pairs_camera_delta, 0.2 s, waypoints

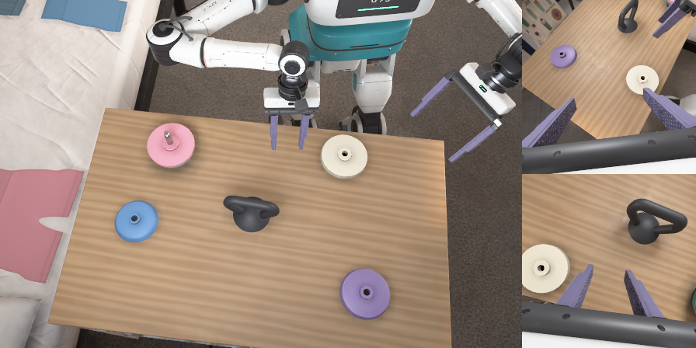R 69 -79 1226, -2 67 74, -100 2 -4, 60. L 408 -94 1103, -49 59 64, -53 -78 32, 128. Camera 1229, 0 -38 -93

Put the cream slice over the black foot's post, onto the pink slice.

R: position x=+50 y=-2 z=+22 rotation rx=+0.2 ry=+0.0 rz=-0.7 | L: position x=-1 y=+0 z=+1 rotation rx=-0.1 ry=-0.7 rz=+0.3
